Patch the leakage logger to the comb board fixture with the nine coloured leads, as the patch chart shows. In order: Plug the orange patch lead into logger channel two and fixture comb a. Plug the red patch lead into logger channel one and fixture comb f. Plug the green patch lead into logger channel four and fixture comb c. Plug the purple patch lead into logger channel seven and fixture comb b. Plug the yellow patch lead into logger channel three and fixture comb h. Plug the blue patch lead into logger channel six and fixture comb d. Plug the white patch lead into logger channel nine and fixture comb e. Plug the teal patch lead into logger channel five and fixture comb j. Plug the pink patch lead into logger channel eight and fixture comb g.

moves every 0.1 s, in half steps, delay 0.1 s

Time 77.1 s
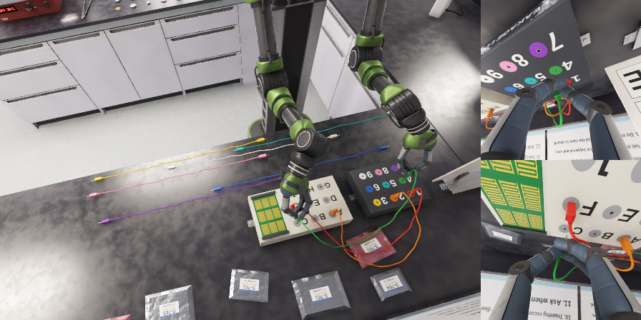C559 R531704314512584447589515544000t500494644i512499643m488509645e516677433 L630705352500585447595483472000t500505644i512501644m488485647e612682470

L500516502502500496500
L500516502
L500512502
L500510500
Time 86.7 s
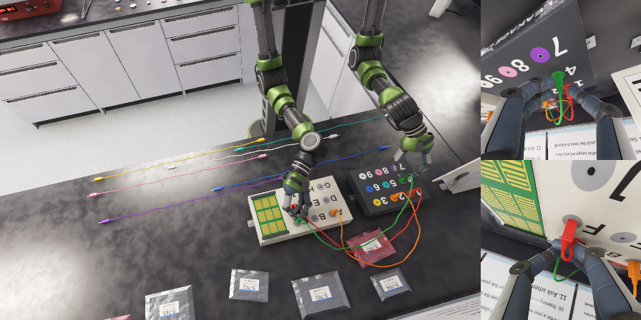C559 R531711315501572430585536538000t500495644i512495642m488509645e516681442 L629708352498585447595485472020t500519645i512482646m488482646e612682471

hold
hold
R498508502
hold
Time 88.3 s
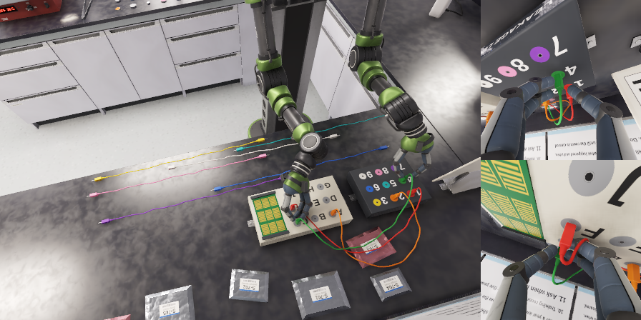C559 R531712316501573431585535538012t500484645i512511645m488515646e516681442 L629709351498585447595485472020t500519645i512482646m488482646e612683471

R500492498512500490500i500515502
R500486492521500485500m500499500
R500480490527500481500
R500478490527500481500i500507502
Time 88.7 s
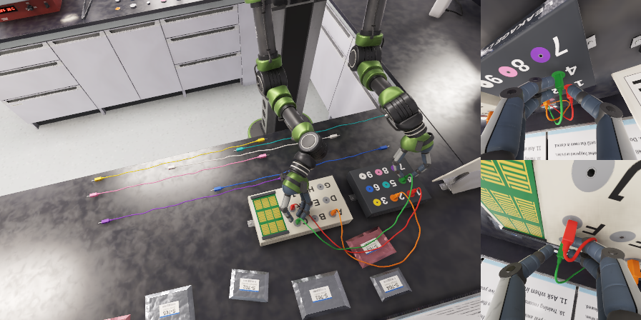C559 R531711315504576435587530540023t500481645i512522646m488518646e516680440 L629709352498585447595485472020t500519645i512482646m488482646e612683471

R500478492523498485500i500502501
R500484496516498489500i500493500
Ri500491499
Ri500491499
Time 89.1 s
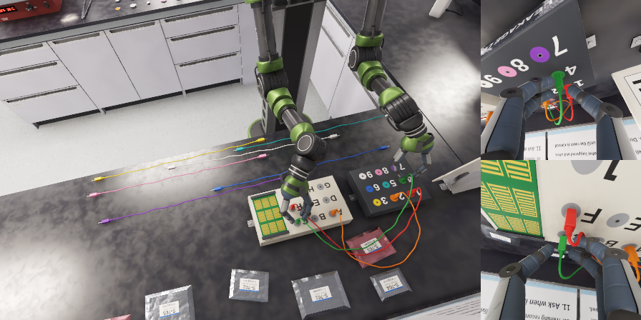C559 R531708314511583446588517544025t500481645i512527648m488518647e516678434 L629709351498585447595485472020t500519645i512482646m488482646e612683471

hold
hold
R498496502t500504500i500495500m500495500
R494496502t500505500i500494500
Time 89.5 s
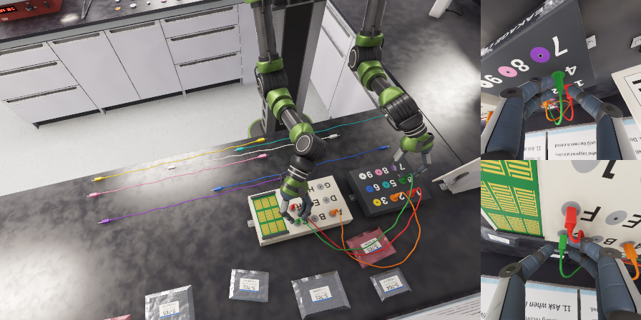C559 R531708314512584448589514544021t500481645i512519647m488518647e516677433 L629709351498585447595485472020t500519645i512482646m488482646e612683471

Ri500494500m500494500
Rt500505500i500494500m500494500
Rt500505500i500494500m500494500
Rt500505500i500494499m500494499
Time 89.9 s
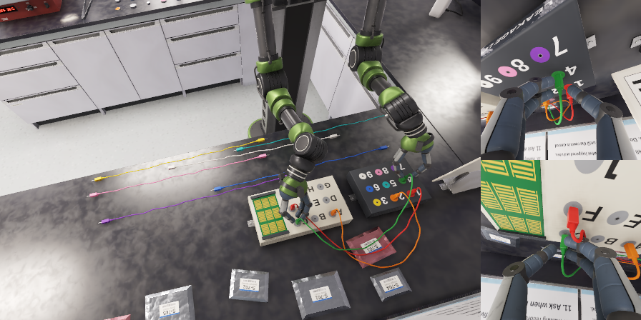C559 R530707314512584447589515544010t500486645i512513647m488513647e516677433 L629709351498585447595485472020t500519645i512482646m488482646e612683471

Rt500505500i500494499m500493499
Rt500505500i500495500m500498499
Rt500503500i500499500m500497499
Rt500507497i500496498m500492497
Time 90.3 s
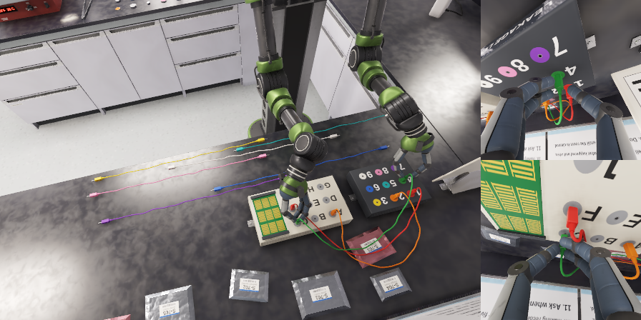C559 R531707314512584447588515544001t500491646i512506647m488511648e516677433 L629709352498585447595485472020t500519645i512482646m488482646e612683471

Rt500504497i500498498m500492497
R500500504t500506497i500496498m500491497
R502502504
R502506504t500504499
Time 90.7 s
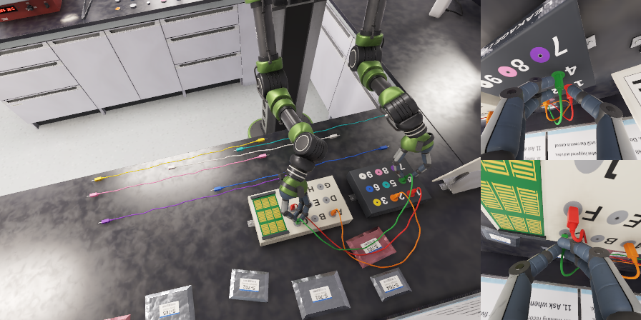C559 R530707314512584447588515544000t500493644i512504645m488511647e516677433 L629709351498585447595485472020t500519645i512482646m488482646e612683471

R500510504i500498500
R498512502
R498514500
R498516498
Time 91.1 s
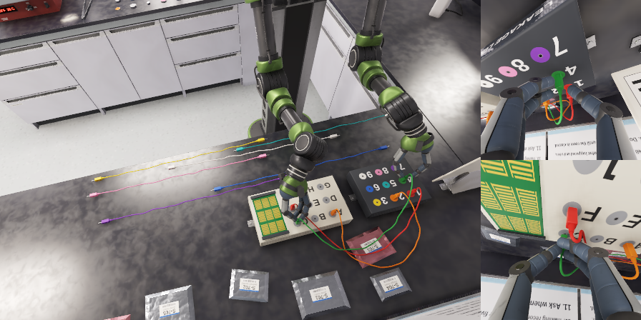C559 R531707314513584447589515544000t500493645i512503646m488510647e516677433 L629708352498585447595485472020t500519645i512482646m488482646e612682471

R500518496
R502520498
R502522500
R502526502
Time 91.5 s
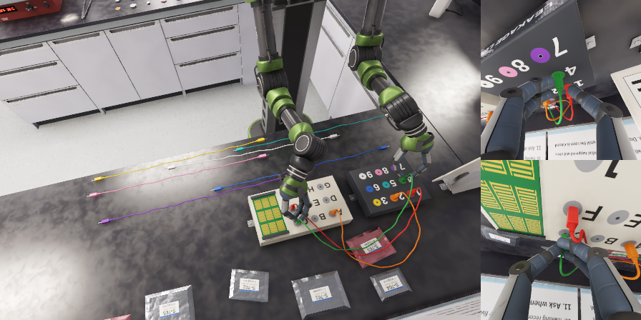C559 R531708313513584446589515544000t500493644i512503646m488510647e516677433 L629708352498584447595485472020t500519645i512482646m488482646e612682471

R500528502
R498530502
R498524500
R498526498
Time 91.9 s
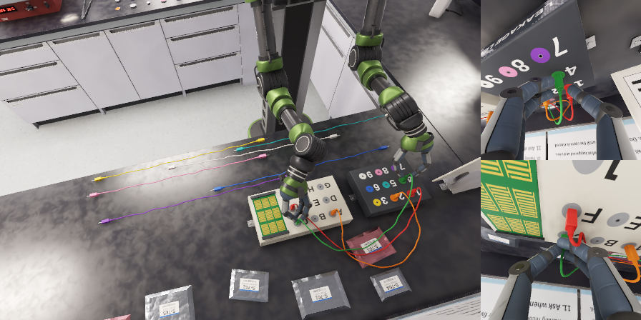C559 R531709314513583446589515544000t500493644i512503646m488510647e516677433 L629708352498584447595485472020t500519645i512482646m488482646e612682471

hold
hold
hold
R500512500
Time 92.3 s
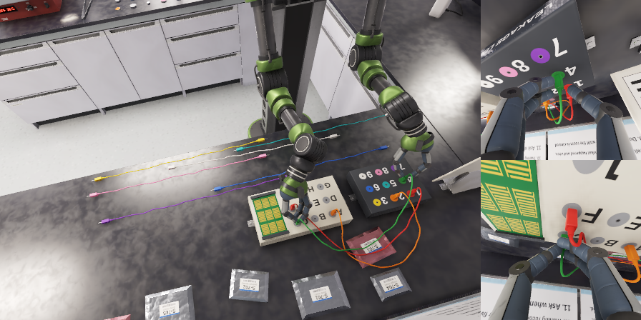C559 R531709313513583446589515544000t500494644i512503646m488510647e516677433 L629708352498584446595485472020t500519645i512482646m488482646e612682470

R500502502t500499500i500502500m500496499
R502500502t500493501i500510501m500503500
Rt500488501i500514501m500507499
R500500502t500488502i500513501m500508500
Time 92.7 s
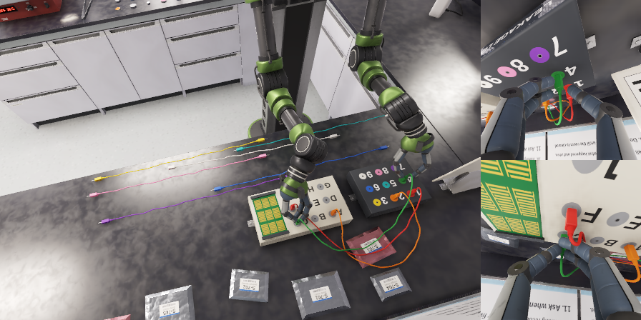C559 R531709313512584447589515544006t500488645i512510646m488512647e516677433 L629709351498585447595485472020t500519645i512482646m488482646e612683471

Rt500491501m500508500
R502494504t500497500m500504500 L500498504498500502500
R504496504m500501500 L500498504
hold
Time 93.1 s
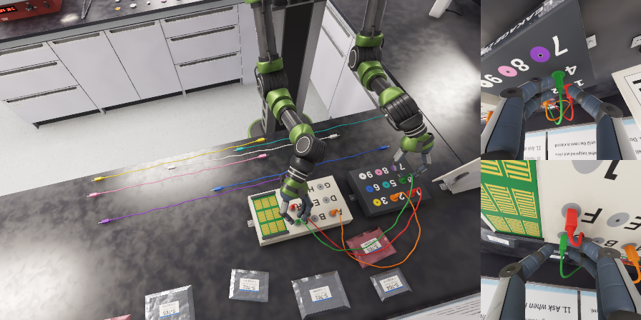C559 R531709314512584447589515544021t500480646i512518647m488519647e516677433 L629708351497584446595485472020t500519645i512482646m488482646e612683471

L502500502500500500500
R502498500
hold
L500498502
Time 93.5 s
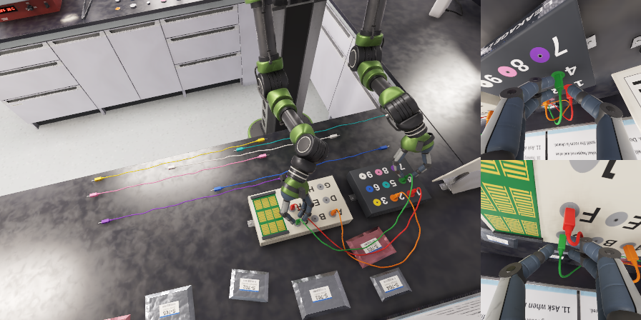C559 R532709313512584447589515544020t500481645i512518647m488518647e516677433 L629709351497584446595485472020t500519645i512482646m488482646e612683471

hold
R500496504 L498494504
R498490504 L498488504
R498474510 L498474510
R495454518 L495454518
R493432534 L493432534
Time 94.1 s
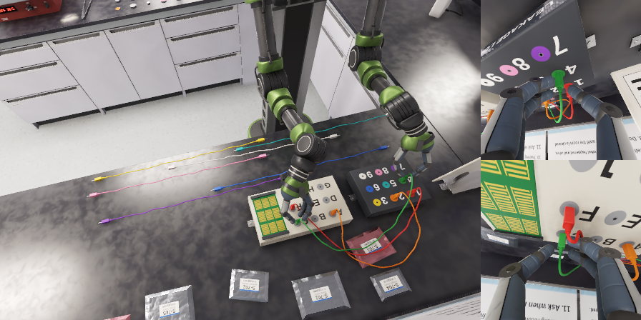C559 R531707314512584447589515544020t500481645i512518647m488518647e516677434 L629706352497584446595485472020t500519645i512482646m488482646e612683471

R488414552 L488414552
R482408565502500504500 L486410566502502498500
R475416571504496508500 L483416571506506494500
R468436563509490514500 L484438563512510488500
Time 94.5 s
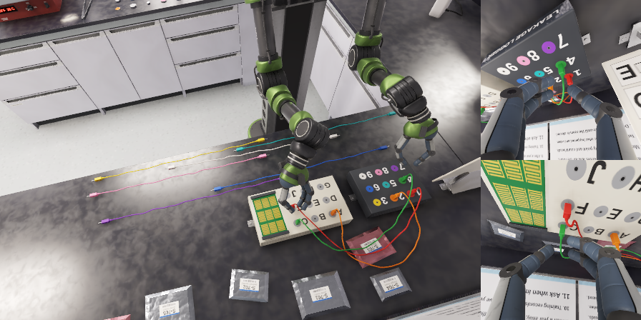C559 R529694322512584448588515544020t500481645i512518647m488518647e515679437 L627693360498584446595485472020t500519645i512482646m488482646e611684475

R460462549515482521500 L484462547519516483500
R455484530519476529500 L487484532525520479500
R451500520521472533500 L489498520529524475500
R449508514523472537500 L492506514531526473500
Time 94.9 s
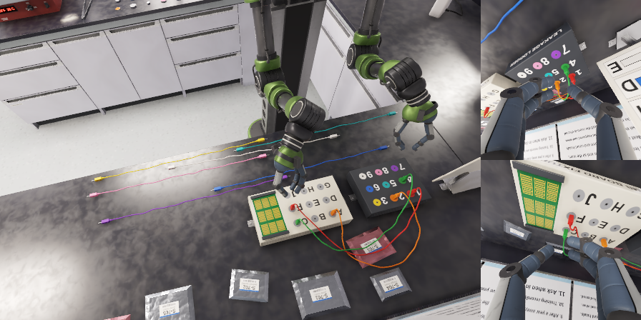C559 R524688329507588454583520552020t500481645i512518647m488518647e514680439 L625688367501589454591480464020t500519645i512482646m488482646e610684475

R448508512523470537500 L492510512531528471500
R450510512523470537500 L492512512531528471500
R450510512523470537500 L492510512531526469500
R450512512523470537500 L492510512531526471500
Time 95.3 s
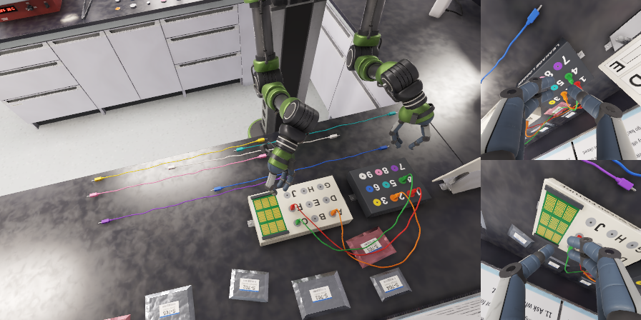C559 R514690331494594467566529570020t500481645i512518647m488518647e512680438 L624689369510595471579475445020t500519645i512482646m488482646e609682471

R450512510523470537500 L492512512531526471500
R450512510523470537500 L492512512531528471500
R450512510523470537500 L490512512531528471500
R450510512523470537500 L490512512529526471500
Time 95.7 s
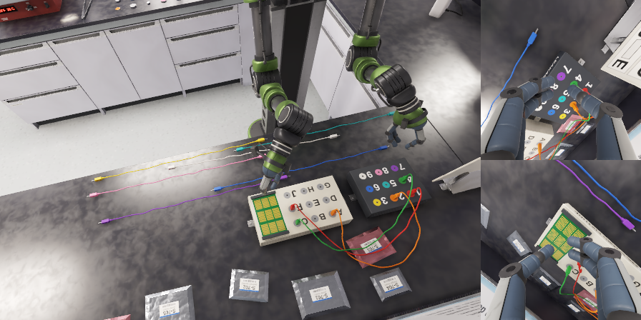C559 R507692332481595475549531581020t500481645i512518647m488518647e511680438 L623691371521596484568474431020t500519645i512482646m488482646e607682469

R452512512523470537500 L490514512529526471500
R451512514523470537500 L492514514531526471500
R451512514523470537500 L492514514531528471500
R450512512523470537500 L492512514531528471500
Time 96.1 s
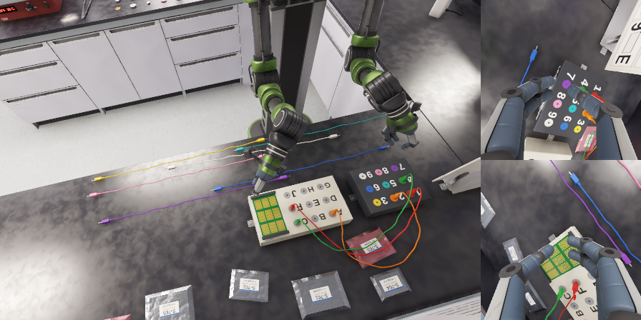C559 R498694334465592483528528592020t500481645i512518647m488518647e510680439 L621693373535594496552477418020t500519645i512482646m488482646e605681467

R450512512523470537500 L492512512531526471500
R450512512523470537500 L492512512531526471500
R451514514523470537500 L492514512531526471500
R451514514523470537500 L492514514531526471500
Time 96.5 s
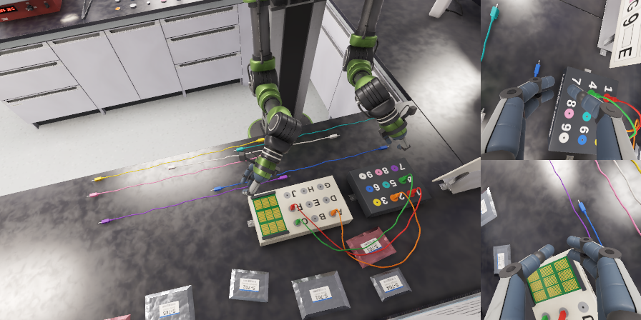C559 R490696336449585487507520598020t500481645i512518647m488518647e509681441 L620695375550586506536485408020t500519645i512482646m488482646e603681467

R451514514523468537500 L490514514531528471500
R452512512523468537500 L492514514531528471500
R449514514523470537500 L492514514529528471500
R449514514523470537500 L492514514529526471500
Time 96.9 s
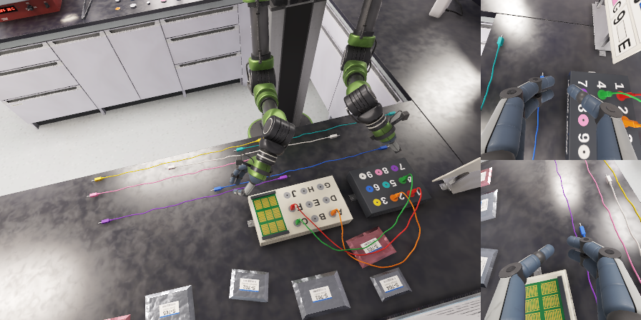C559 R480698338433573487485504599020t500481645i512518647m488518647e507683446 L619698377566574512518500402020t500519645i512482646m488482646e601681468

R449514514523470537500 L492514514529526471500
R447518516523470537500 L491520516529524473500
R441522516521474533500 L491526518527524475500
R435534518517478527500 L491538520523520479500
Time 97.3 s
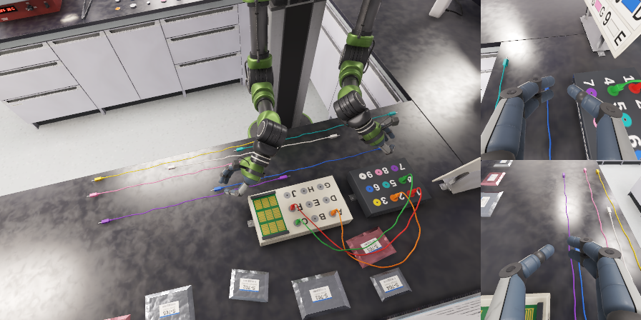C559 R472701339422560483470487594020t500481645i512518647m488518647e505685451 L618700379579560513505514401020t500519645i512482646m488482646e600682470

R429544518511484518500 L491548520517514485500
R431550518 L491550518
R443544516502496506500 L493544516504504496500
R462530511 L498530512
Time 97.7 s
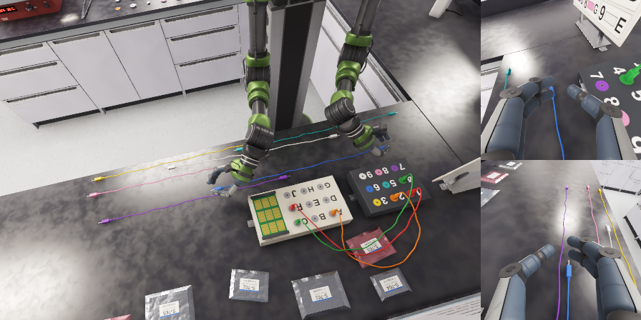C559 R462707341418553480464478591020t500481645i512518647m488518647e503686454 L616706381584553512499523403020t500519645i512482646m488482646e599682473

R482516507 L500518508
hold
R500498502500500500500
hold
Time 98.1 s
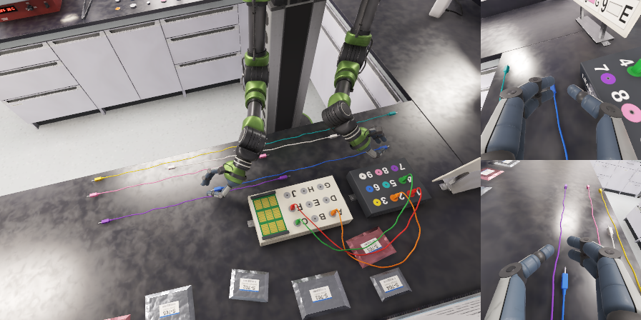C559 R457711342417552479464478590020t500481645i512518647m488518647e502686456 L616711382585552512499524403020t500519645i512482646m488482646e600683474

hold
hold
B500495500
B500487500
B500477500
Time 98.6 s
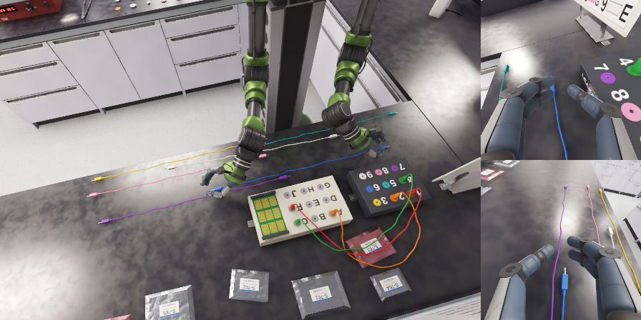C559 R456710342417552480464477590020t500481645i512518647m488518647e502686456 L615711382584552511499523403020t500519645i512482646m488482646e599683474

B500468500
B500459500
B499451500
B499445500
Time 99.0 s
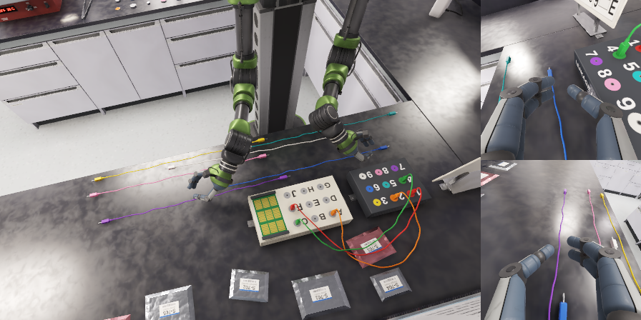C559 R440710338417552480464477590020t500481645i512518647m488518647e485686451 L599711378584552511499523403020t500519645i512482646m488482646e582683470

B499440500
B500436500
R500500502 B500433500
B499432499
